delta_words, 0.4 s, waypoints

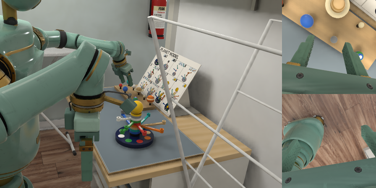R -92 356 516, 0 100 0, 15 0 -99, 110. L -42 485 1410, 29 91 30, 71 0 -70, 52. Base. Camera 601, 2 36 93, 100 -7 0

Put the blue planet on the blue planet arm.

R right 0 L left 10 down 20 away 66 tipaway 4 ccw 11 tipright 3 close 3 B500500500
